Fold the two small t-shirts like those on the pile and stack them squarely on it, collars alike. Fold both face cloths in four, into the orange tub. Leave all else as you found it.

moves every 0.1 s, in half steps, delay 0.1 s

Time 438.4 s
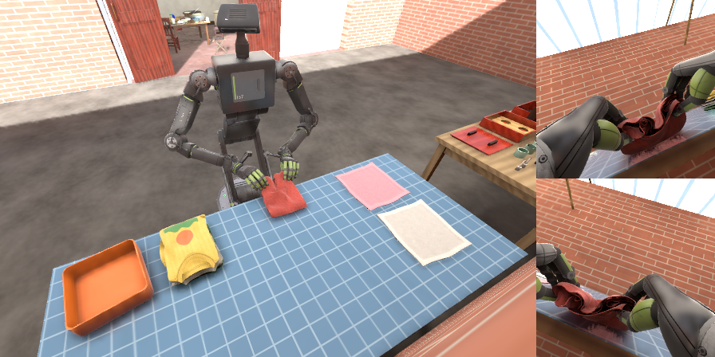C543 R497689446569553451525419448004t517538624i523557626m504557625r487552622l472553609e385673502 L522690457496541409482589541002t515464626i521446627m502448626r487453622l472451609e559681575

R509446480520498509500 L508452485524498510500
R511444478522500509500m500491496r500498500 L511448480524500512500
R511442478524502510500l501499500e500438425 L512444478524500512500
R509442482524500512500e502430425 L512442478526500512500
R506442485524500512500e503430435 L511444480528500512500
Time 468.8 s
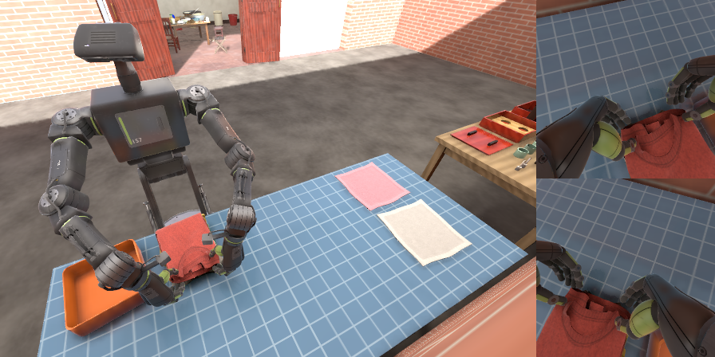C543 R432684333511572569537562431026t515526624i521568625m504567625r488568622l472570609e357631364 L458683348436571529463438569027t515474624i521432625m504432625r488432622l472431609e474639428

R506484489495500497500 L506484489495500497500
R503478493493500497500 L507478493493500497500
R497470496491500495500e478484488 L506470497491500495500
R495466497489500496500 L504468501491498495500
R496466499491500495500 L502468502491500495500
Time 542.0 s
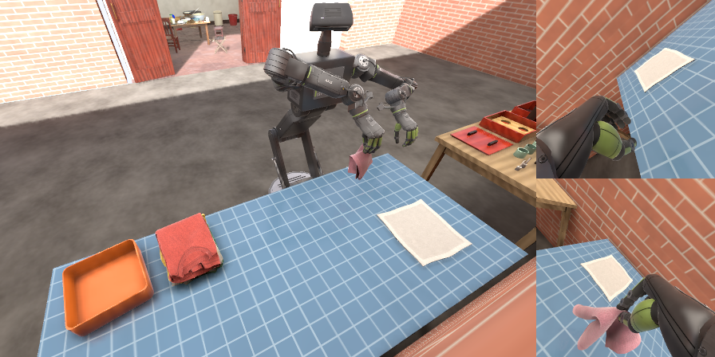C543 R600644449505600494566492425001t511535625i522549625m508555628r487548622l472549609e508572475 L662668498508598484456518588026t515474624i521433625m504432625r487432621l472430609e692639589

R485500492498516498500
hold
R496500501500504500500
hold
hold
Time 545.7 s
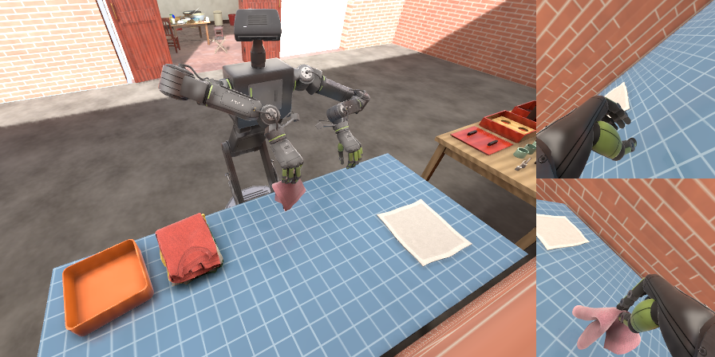C543 R515644402505600493560491421001t511535625i522548625m509555628r487548622l472549609e424572428 L578668452508598484455518588026t515474624i521433625m504432625r487432621l472430609e608639544

B504429501
B504428501
B504428501
B504429501
B504430501
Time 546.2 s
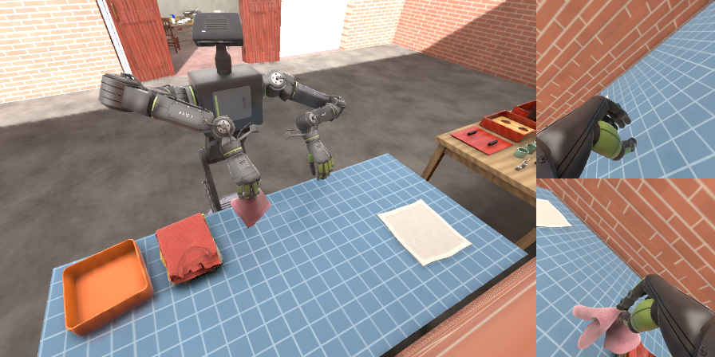C543 R481644383506600493560491421001t511535625i522548625m509555628r487548622l472549609e391572409 L544668434508598484455518587026t515474624i521433625m504432625r487432621l472430609e573639525

B504430501
B504431501
B504432501
B504435501
B504437501
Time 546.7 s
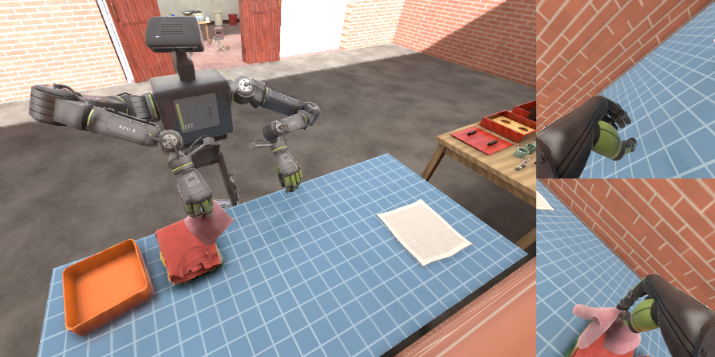C543 R449644365506600493561491421001t511535625i522548625m509555628r487548622l472549609e358572391 L512668416508598484454518587026t515474624i521433625m504432625r487432621l472430609e541639507

B504439501
B504441501
B503445501
B503448501
B503451500
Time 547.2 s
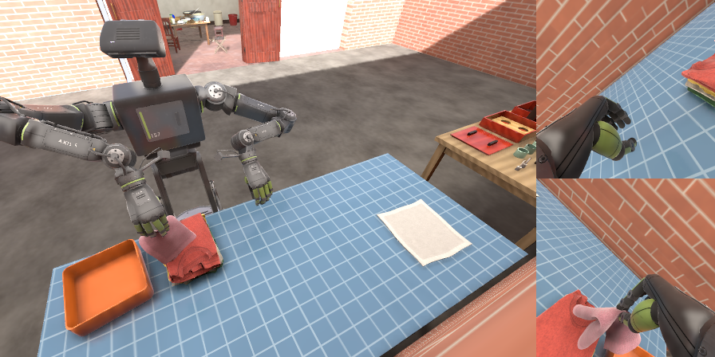C543 R422644349506600493561491421001t511535625i522548625m509555628r487548622l472549609e332572375 L485668401508598484454518587026t515474624i521433625m504432625r487432621l472430609e513639492

B502454500
B502459501
B502463501
B502467500
B502471500
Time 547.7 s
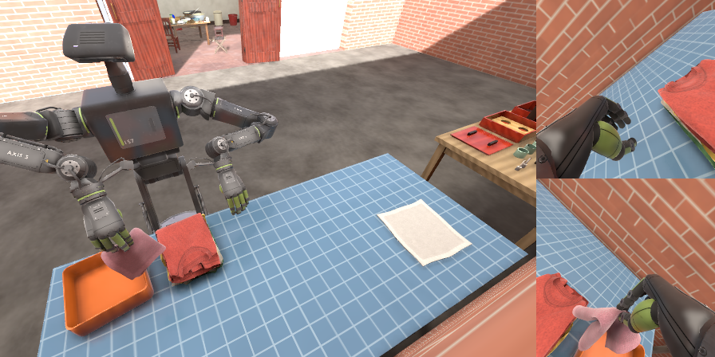C543 R403644339506600493561491421001t511535625i522548625m509555628r487548622l472549609e312572364 L466668390508598484454518587026t515474624i521433625m504432625r487432621l472430609e494639482

B502475501
B501480501
B501484500
B501489500
B500494500
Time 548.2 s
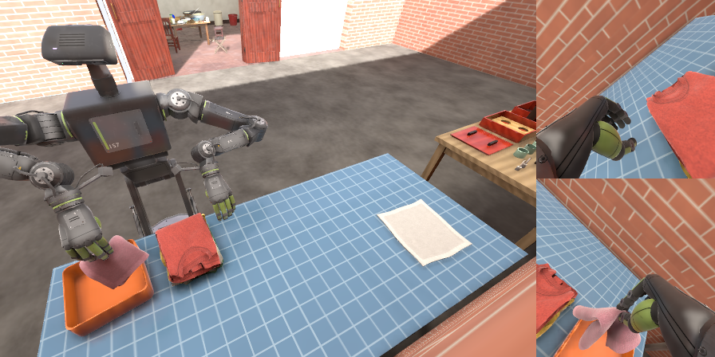C543 R394644333506600493561491422001t511535625i522548625m509555628r487548622l472549609e304572359 L457668385508598484454518587026t515474624i521433625m504432625r487432621l472430609e485639477

hold
hold
hold
hold
hold
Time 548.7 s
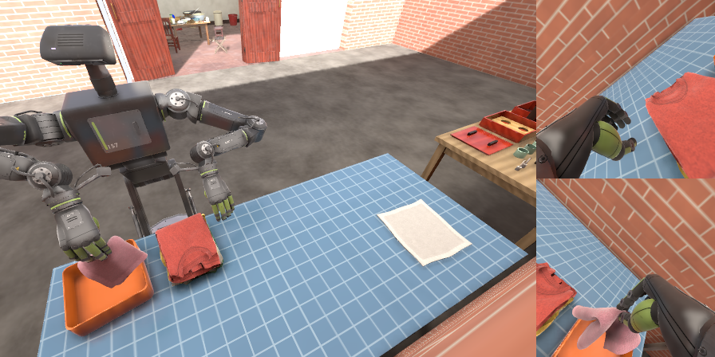C543 R394644333506600493561491422001t511535625i522548625m509555628r487548622l472549609e303572359 L457668385508598484454518587026t515474624i521433625m504432625r487432621l472430609e485639477

hold
hold
hold
hold
hold
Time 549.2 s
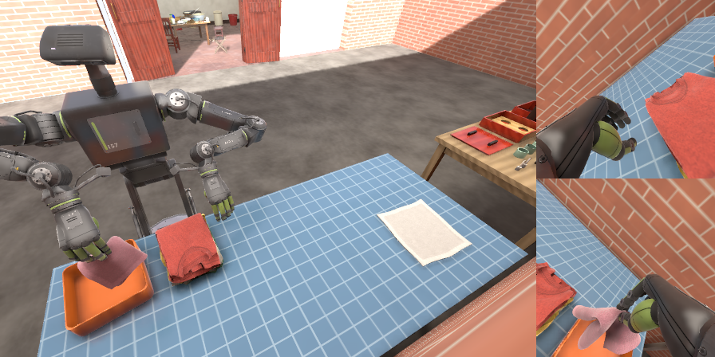C543 R394644333506600493561491422001t511535625i522548625m509555628r487548622l472549609e303572359 L457668385508598484454518587026t515474624i521433625m504432625r487432621l472430609e485639477

hold
hold
hold
hold
hold
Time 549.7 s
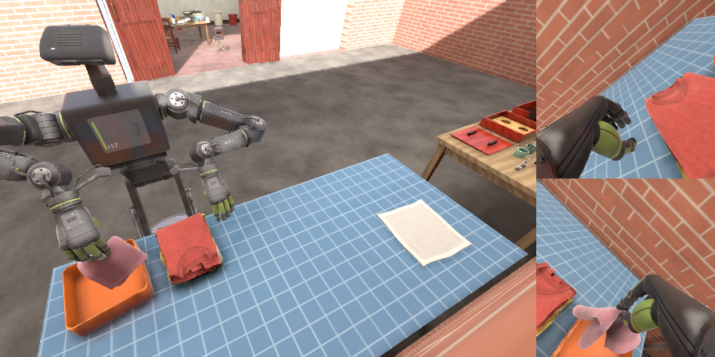C543 R394644333506600493561491422001t511535625i522548625m509555628r487548622l472549609e303572359 L457668385508598484454518587026t515474624i521433625m504432625r487432621l472430609e485639477

hold
hold
hold
hold
hold
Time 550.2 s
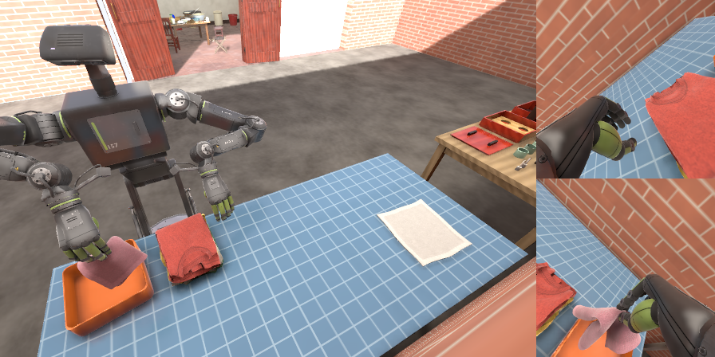C543 R394644333506600493561491422001t511535625i522548625m509555628r487548622l472549609e303572359 L457668385508598484454518587026t515474624i521433625m504432625r487432621l472430609e485639477

hold
hold
hold
hold
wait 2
R498504488500502500500
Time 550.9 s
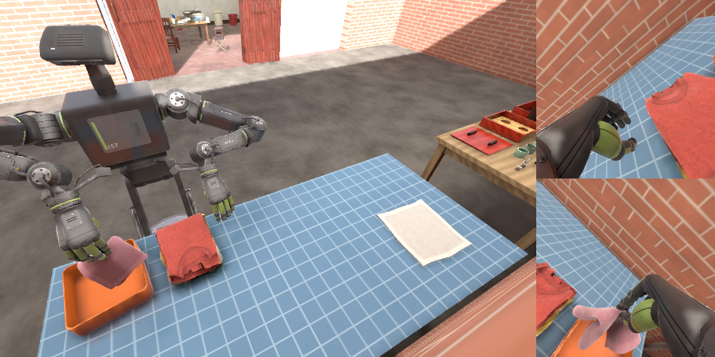C543 R394644333506600493561491422001t511535625i522548625m509555628r487548622l472549609e303572359 L457668385508598484454518587026t515474624i521433625m504432625r487432621l472430609e485639477

R496506474
R495510468500502500500
R497510468498504498500e496522488
R497512468498504498500e495532485
R496514466498504498500
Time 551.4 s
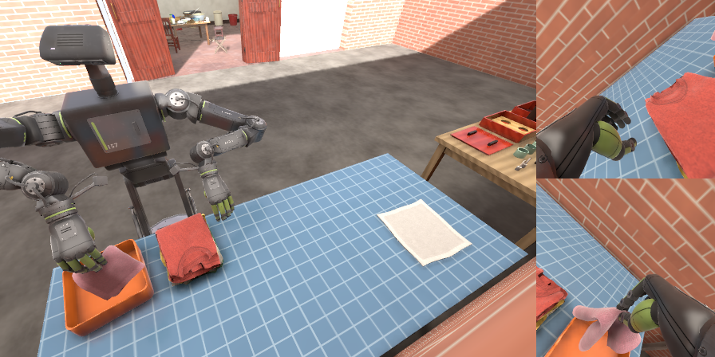C543 R393647325506599492559490420001t510535625i522548625m509555628r487548622l472549609e303577356 L457668385508598484454518587026t515474624i521433625m504432625r487432621l472430609e485639477

R496518466498504498500
R496518466495502497500
R499520468495502497500
R499524468
R501526469496502499500
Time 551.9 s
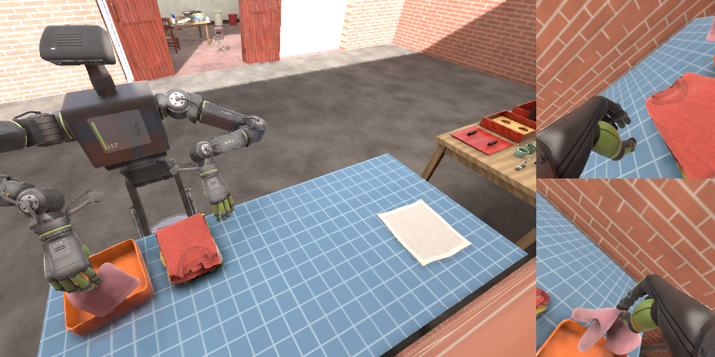C543 R393652316508599489557487419001t510535625i522548625m509555628r487548622l472549609e304583354 L457668385508598484454518587026t515474624i521433625m504432625r487432621l472430609e485639477

R501530467495500497500
R503534469495500495500
R503538467493500495500
R503542471491500495500e511530490
R502544475491500495500e509532490
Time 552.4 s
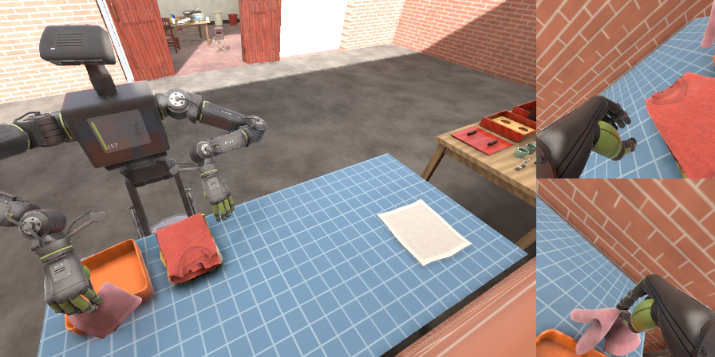C543 R395662306511598484556481420001t510536624i522549625m509555629r487548622l472549609e306590351 L457668385508598484454518587026t515474624i521433625m504432625r487432621l472430609e485639477

R501544482491500493500e503536491
R498542488490500491500e494546491
R490544502488500492500e483548493
R484542515486500490500
R482540527484500490500i496482491
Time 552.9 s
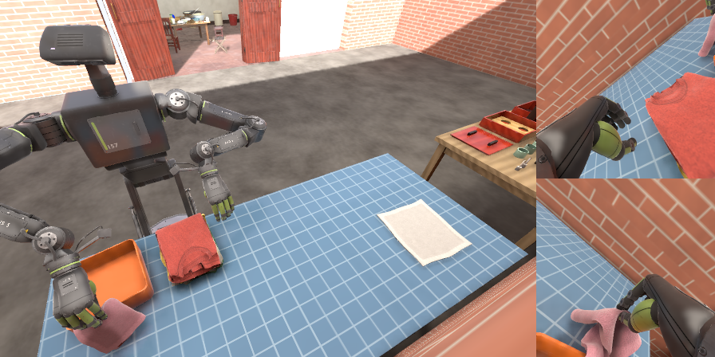C543 R394673305518595475555469422001t510536624i522549625m509556629r487548622l472549609e303602349 L457668385508598484454518587026t515474624i521433625m504432625r487432621l472430609e485639477

R477536534484502488500
R477530534484500488500
R475526535484500490500
R475522535486500490500
R476520536486500490500e473532509
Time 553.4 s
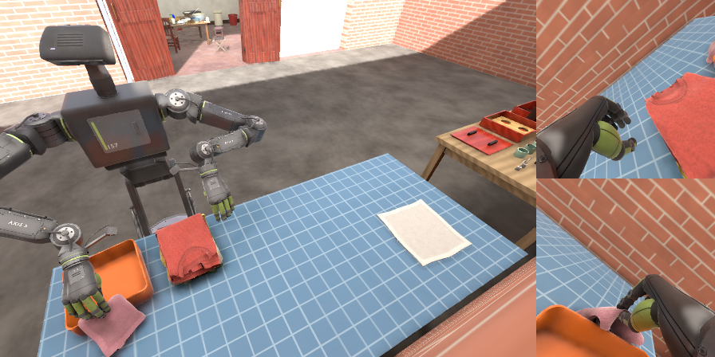C543 R388681313527588462550453427001t510537624i522550625m509556629r487548622l472549609e294616350 L457668385508598484454518587026t515474624i521433625m504432625r487432621l472430609e485639477

R476518536488500492500
R476516536491498495500
R477514532
R477514530500500500500
R479514530
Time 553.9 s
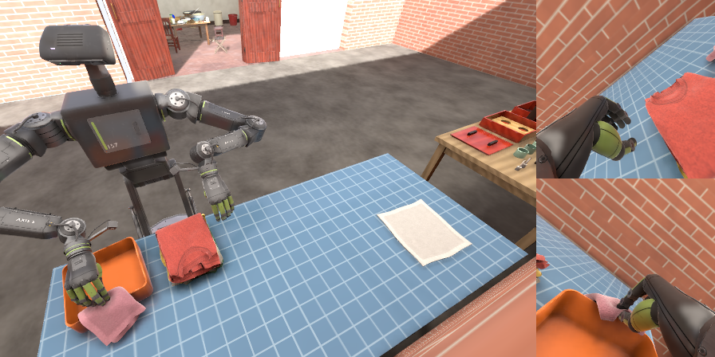C543 R382684322531584456548446431001t510537624i522550626m509556629r487548622l472549609e287621353 L457668385508598484454518587026t515474624i521433625m504432625r487432621l472430609e485639477

R481514530e488502504
R482514527
R486510523
R490506514
hold
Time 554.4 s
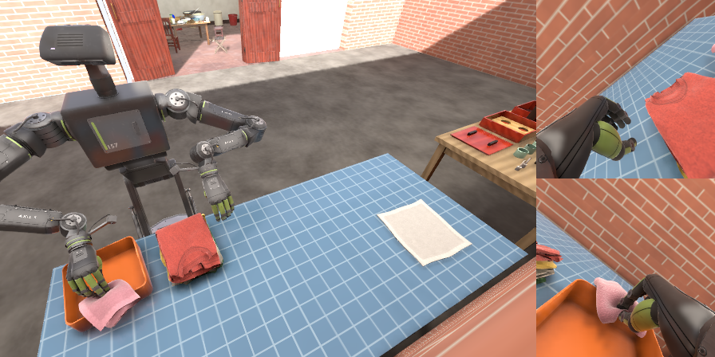C543 R378686328530585457548447430001t510537624i522550625m509556629r487548622l472549609e284622354 L456668385508598484454518587026t515474624i521433625m504432625r487432621l472430609e485639477

hold
hold
hold
hold
hold
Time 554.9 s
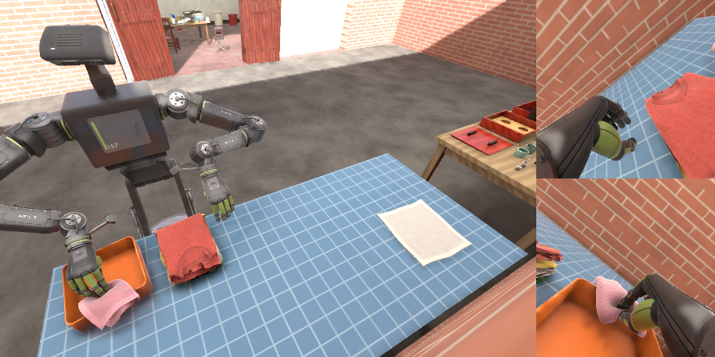C543 R378686328530585457548447430001t510537624i522550625m509556629r487548622l472549609e284622354 L457668385508598484454518587026t515474624i521433625m504432625r487432621l472430609e485639477

hold
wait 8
R498502502
R497504507
R493504509
R493504509
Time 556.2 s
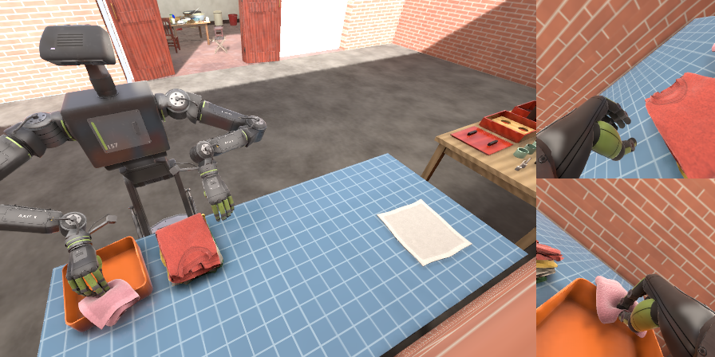C543 R377686329530585457548447430001t510537624i522550625m509556629r487548622l472549609e284622354 L457668385508598484454518587026t515474624i521433625m504432625r487432621l472430609e485639477

R493504509
R494504511
R494504511
R494504511
R493504509
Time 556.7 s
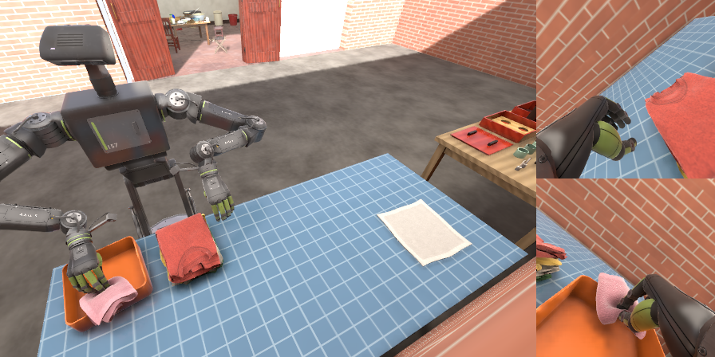C543 R376687331530585457548447430001t510537624i522550625m509556629r487548622l472549609e283623355 L457668385508598484454518587026t515474624i521433625m504432625r487432621l472430609e485639477

R493504509500500502500
R491504510
R494506511
R494506511
R493504509
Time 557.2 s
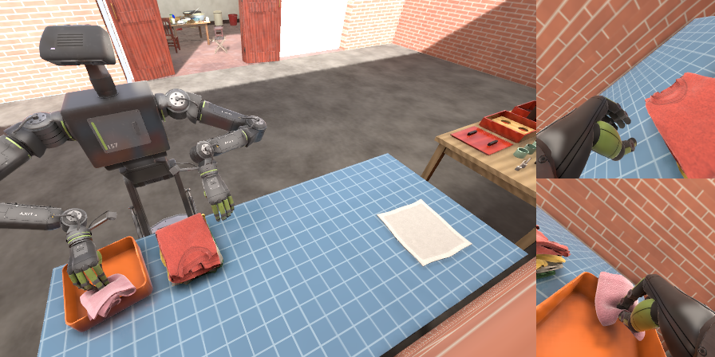C543 R374688334530585457549448430001t510537624i522550625m509556629r487548622l472549609e282624355 L456668385508598484454518587026t515474624i521433625m504432625r487432621l472430609e485639477

R493504509502500500500
R493504509e500496500
R493506509
R494504511500500502500
R494504511
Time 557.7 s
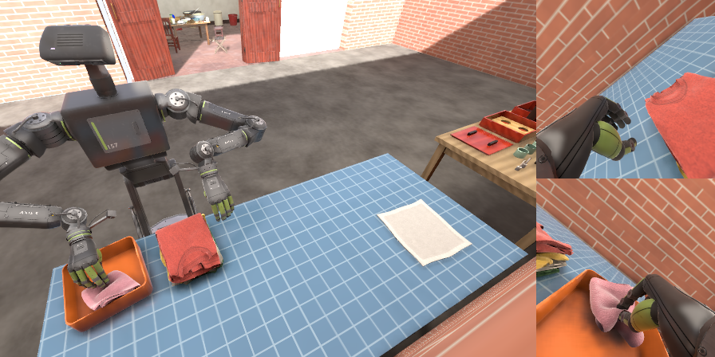C543 R372689336529586458549448430001t510537624i522550625m509556629r487548622l472549609e281624356 L457668385508598484454518587026t515474624i521433625m504432625r487432621l472430609e485639477

R493504509502500502500
R493506509
R493506509
R493506509502500502500
R493506509
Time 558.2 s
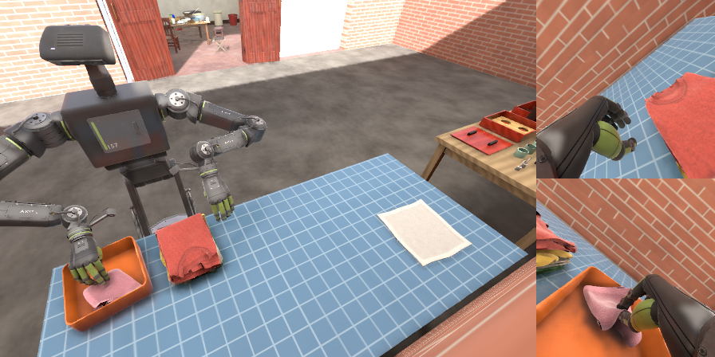C543 R371690338528587459549450429001t510537624i522550625m509556629r487548622l472549609e280625356 L457668385508598484454518587026t515474624i521433625m504432625r487432621l472430609e485639477

R493506509502498502500
R493506509
R493506509502500502500
R493506509
R495506509502500502500
